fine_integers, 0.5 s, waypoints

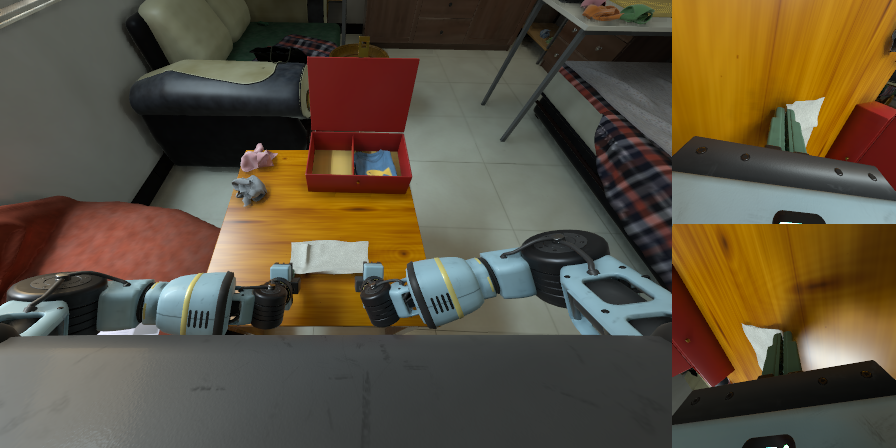R 440 -96 561, 60 -1 -80, -80 2 -60, 2. L 436 137 564, 61 -2 -79, 79 -1 61, 2. Base. Head 0 58. Camera 207 0 1217, 53 0 -85, 0 -100 0
43982,-9576,56062,-18308,18682,-6203,209,43636,13727,56412,18565,18254,6099,204,0,0,0,-8,10139

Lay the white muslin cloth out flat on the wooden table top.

43968,-9705,55923,-18307,18620,-6363,1209,43562,13877,56312,18488,18273,6211,1204,-5,9,-1,-5,10136
